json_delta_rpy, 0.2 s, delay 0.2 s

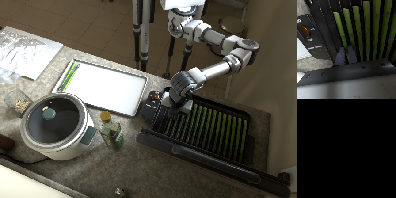R 695 -173 994, 4 -3 -100, 56 83 0, 13. Base. Camera 1008 -377 1756, -47 14 -87, 24 97 3

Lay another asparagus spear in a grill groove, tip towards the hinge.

{"arm": {"position": {"x": -12.1, "y": -14.7, "z": 19.9}}}
